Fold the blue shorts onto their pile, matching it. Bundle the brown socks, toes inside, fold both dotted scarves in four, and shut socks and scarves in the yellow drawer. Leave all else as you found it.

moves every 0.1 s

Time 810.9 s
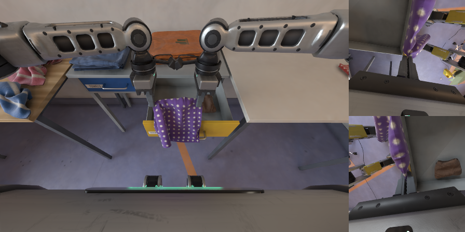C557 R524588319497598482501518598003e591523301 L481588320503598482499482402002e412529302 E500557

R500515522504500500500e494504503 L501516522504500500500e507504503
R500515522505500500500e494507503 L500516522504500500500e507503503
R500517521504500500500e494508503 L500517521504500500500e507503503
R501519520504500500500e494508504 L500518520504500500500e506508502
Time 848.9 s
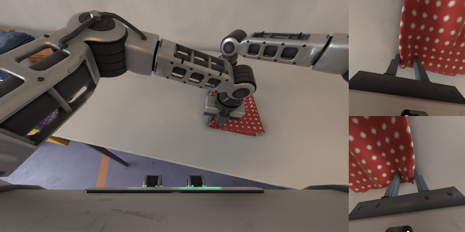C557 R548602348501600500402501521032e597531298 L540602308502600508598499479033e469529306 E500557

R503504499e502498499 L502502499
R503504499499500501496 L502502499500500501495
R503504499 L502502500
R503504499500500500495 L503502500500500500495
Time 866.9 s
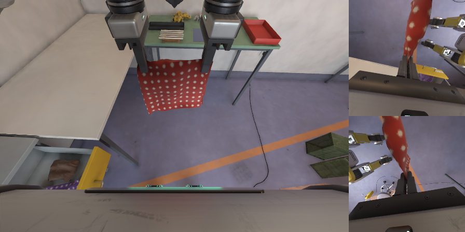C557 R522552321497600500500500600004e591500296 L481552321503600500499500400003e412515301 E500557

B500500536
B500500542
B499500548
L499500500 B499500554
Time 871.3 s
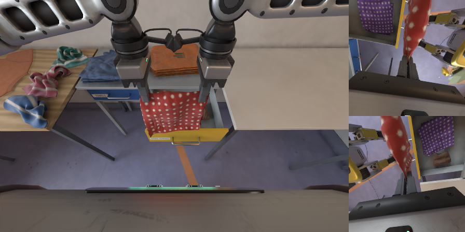C557 R521568308497599488500512599004e593508298 L481568308503599488500488401003e409525300 E500557

R500519484495500500500 L500519485495500500500
R500516486496500500500 L500516487496500500500
R500512490497500500500 L500512490
R500508493498500500500 L500507493498500500500
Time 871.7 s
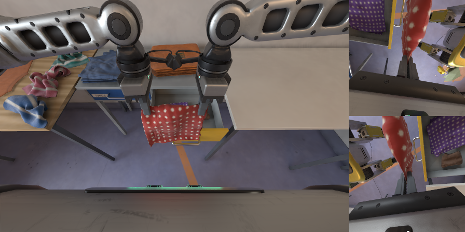C557 R521576301497598481500519598004e593512298 L481576301503598481500481402003e408529300 E500557

L500504497
R500501499 L500501499
hold
hold
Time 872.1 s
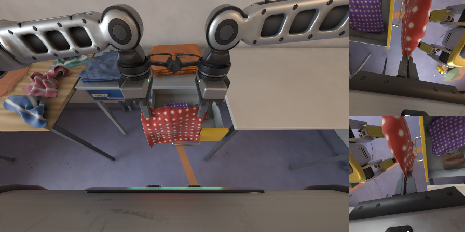C557 R521577300497598480500520598004e593512299 L481577300503598480500480402003e408530299 E500557

hold
hold
R500504500e500503500 L500504500e500500500
R500511500e500510500 L500511500e500507500
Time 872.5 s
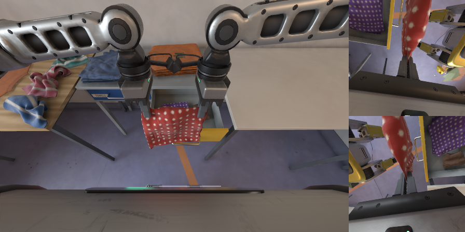C557 R521577301497598481500519598004e593513299 L481577300503598480500480402003e408529300 E500557

R500519500e500518500 L500519500e500517500
R500524501e500523500 L500525500e500524500
R500526501e500525500 L500527500e500525500
R500525500e500524500 L500526500e500524500
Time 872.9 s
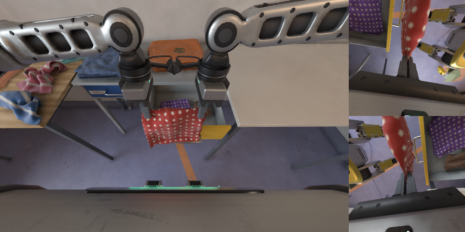C557 R521578301497598480500520598004e593513299 L481578300503598480500480402003e408529299 E500557

R500524499e500523500 L500523500e500523500
R500522500e500523500 L500522500e500523500
R500520500e500522500 L500520500e500522500
R500515500e501518499 L500515500e500518500
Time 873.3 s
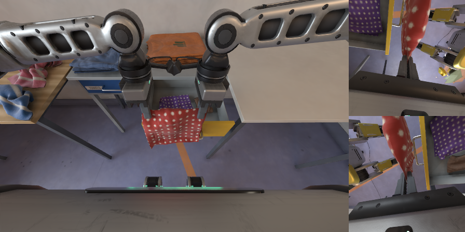C557 R521579301497598480500520598004e593513299 L481579300503598480500480402003e408529299 E500557

R500508500 L500507500e499510500
L500502500
hold
hold
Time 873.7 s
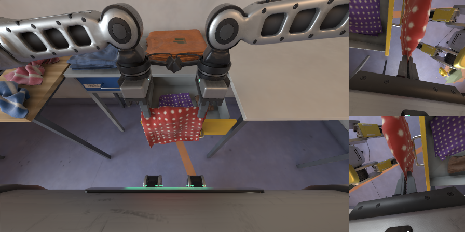C557 R521577301497598481500519598004e593512299 L481577300503598480500480402003e408529299 E500557

hold
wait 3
R500501504 L500501504
R500503508 L500503509
R500506514 L499506514501500500500
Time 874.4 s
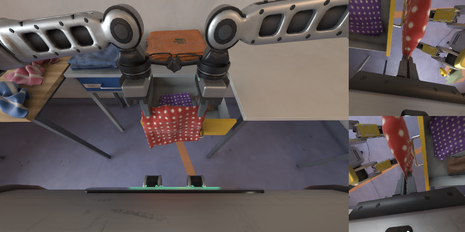C557 R521578302497598480500520598004e593513299 L481578302503598480500480402003e409529300 E500557

R500508519 L499508518
R500510522501500500500 L500510522501500500500
R500512523 L500512524
R500513524 L500513524501500500500
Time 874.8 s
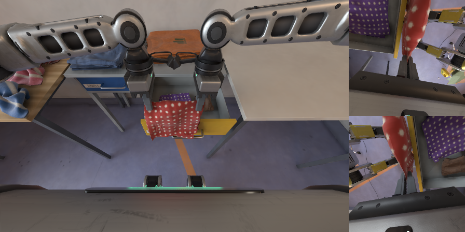C557 R521582311497598481500519598004e591516300 L481582311503598481500481402003e410531300 E500557

R500513524501500500500 L500513524502500501500
R499514523503500500500e493504504 L499513524503500501500
R500514523504500500500e492503504 L499514524504500500500
R500514523504500500500 L500515523505500500500
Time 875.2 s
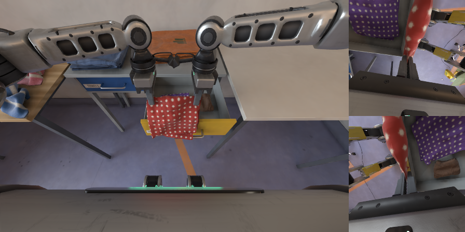C557 R521587320497599483499517599004e588518302 L481587320502599484500484401003e413533302 E500557

R500516523504500501500 L500516522505500500500
R500517523505500501500 L500517522505499500500
R499517521505500500500 L500517522504500500500
R499515518504500500500 L500515519504500500500
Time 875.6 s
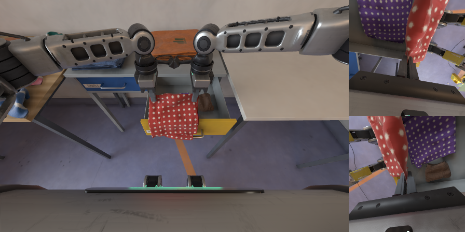C557 R521594330497599489499511599004e585522304 L481594330502600490501490400003e416536303 E500557

R500513516504500500500 L500513515504500500500
R500510511503500500500 L500510511503500500500
R500507507502500500500 L500507508
R500504504
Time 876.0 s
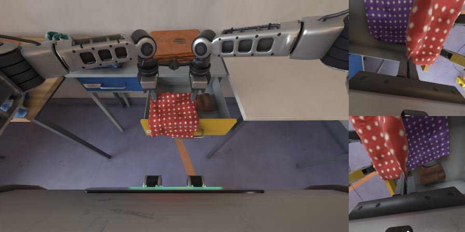C557 R521599336497600494499506600004e583525305 L481599336502600495500495400003e417538303 E500557

L500501501
hold
hold
hold
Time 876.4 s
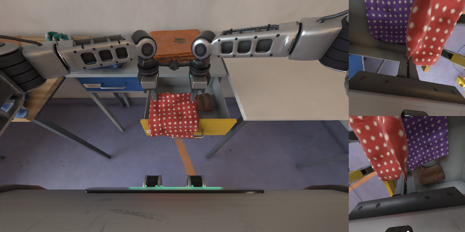C557 R521600337497600495499505600004e583525305 L481600337502600495500495400003e417538303 E500557

hold
hold
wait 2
R500501503501500500500 L500501503501500500500
R500503506502500500500 L500503507502500500500
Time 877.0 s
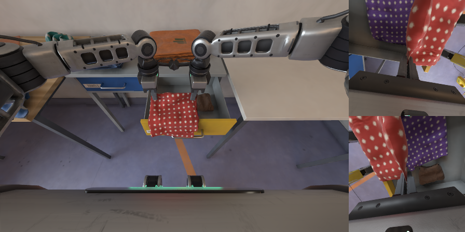C557 R521600338497600496499504600004e583525305 L481600338502600496500496400003e417538303 E500557

R500506510503500500500 L500506511503500500500e502498501
R500508514504500500500 L500508514504500500500
R500509517505500500500 L500508516505500500500
R500510517505500500500e494501502 L500510517506500500500
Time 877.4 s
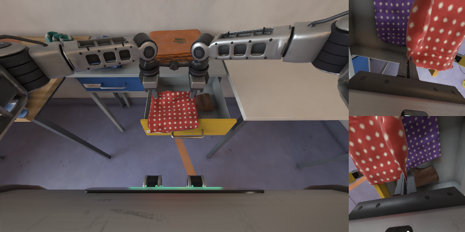C557 R521603344497600502500498600004e581527305 L481603344502600502500502400003e419538304 E500557

R500511517505500500500 L499511517506499500500
R500511517506500500500 L499511516506499500500
R500511516506500500500 L500511516506500500500
R500511515506500500500 L500511516506500500500
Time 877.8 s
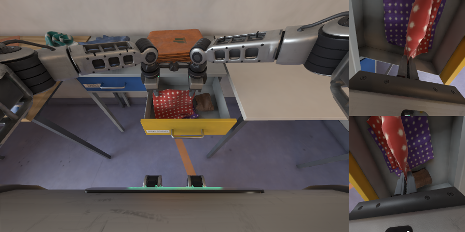C557 R521608351497599510500490600004e579528306 L480608351502599511501510401003e421540304 E500557

R500512515505500500500 L500512515505500500500
R500513514505500500500 L500513514505500500500
R500513514506500500500 L500513514506500500500
R500513514507500500500 L500513514507500500500
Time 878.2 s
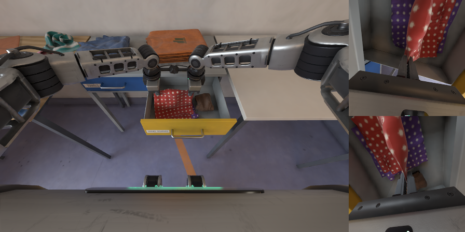C557 R521613357497598518499482598004e576532307 L480613357502598519500519402003e423543304 E500557

R500514513507500500500 L500514514507500500500
R500515513507500500500 L500515513507500500500
R500514512507500500500 L500514512507500500500
R500514511506500500500 L500514511506500500500
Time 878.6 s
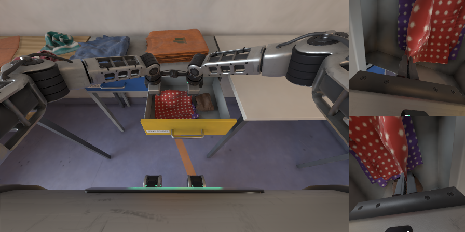C557 R521620362497596528499472596004e574536307 L480620363502596528500528404003e425546304 E500557

R500513510506500501500 L500514510506500500500
R500513509505500500500 L500513509506500500500
R500512508504500500500 L500512508504500500500
R499511507504500500500e493505500 L500511507503500500500e505503500
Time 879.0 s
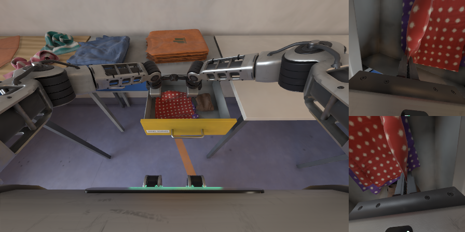C557 R521625366497594534500466594004e572540307 L480625367502594535500535406003e427550303 E500557

R500511506503500500500e494504500 L500510506503500500500e505502500
R500510506503500500500 L500510506504500500500
R500509504503500500500 L500509505503500500500
R500507503 L499507503502500500500
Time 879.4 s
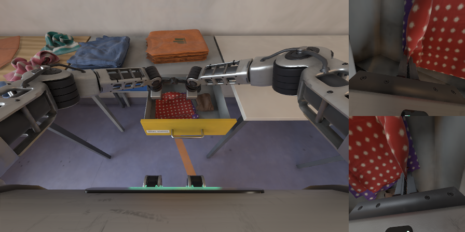C557 R521630368497593538500462593004e570542306 L481629369502592538500538408003e429552303 E500557

R500505503502500500500 L500505502502500500500
R500503502 L500504501
hold
R500500500
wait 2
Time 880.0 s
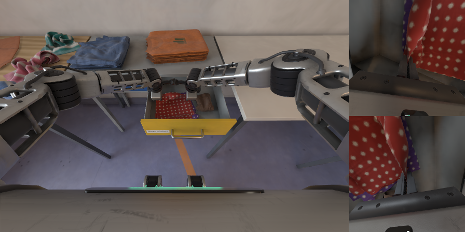C557 R521631369497592539499461592004e569544306 L480631369502592540500540408003e429553303 E500557

R500500501501500500500 L500500502501500500510
R500500502501500500507 L500500503501500500508
R500500503502500500500 L500500503502500500500
R500500503503500500514 L500499503503500500509
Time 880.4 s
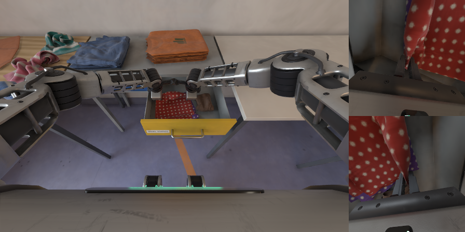C557 R521631370497591542500458591021e569544306 L480631370502591542500542409011e430553303 E500557

R500500503503500500500 L500499503503500500500
R500499503503500500509 L500499503503500500513
R500499502503500500500 L500499502503500500500
R500498501503500500503 L500499501503500500504
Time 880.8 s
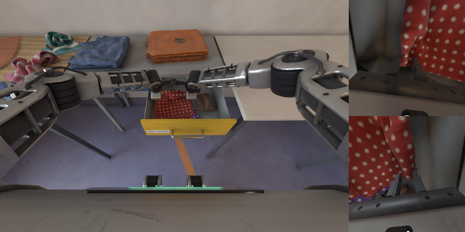C557 R521631371497589546499454589033e569544306 L480630371502589546500546411033e429553303 E500557

R500497500 L500498500
R500496499500500500500 L500496499
R501493497498500500500 L499492497498500500500
R500489495497500500503 L500488494497500500500
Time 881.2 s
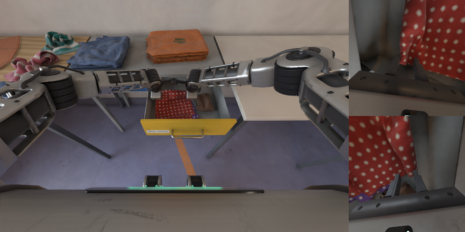C557 R521628370497589545499455589036e571542306 L480628370502589545500545411033e428552303 E500557

R500485493497500500500 L500485493497500500500
R500483491497500500500 L500483492497500500503
R500481491497500500500 L500482491496500500500
R500482491496500500500e506485501 L500481490496500500500
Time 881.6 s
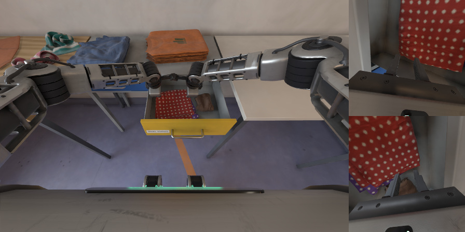C557 R521622367497591542499458591036e574538306 L480621367502591542500542409036e424548303 E500557

R501481490494500500500 L500481490495500500500
R502481489493500500503 L498481489493500500500
R503479488493500500500 L497479488493500500500
R504477487493500500500 L496478487493500500503e492484501
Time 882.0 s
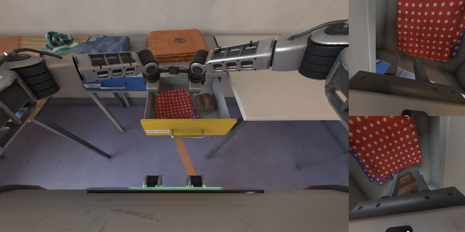C557 R522612361497595532499468595039e578531306 L479611362503595533500533405037e421544303 E500557

R505476486493500500500 L495476486493500500500
R506475485492500500500 L495475485492500500500
R506473484492500500500 L494473484492500500500
R507473484493500500500 L494473483493500500500
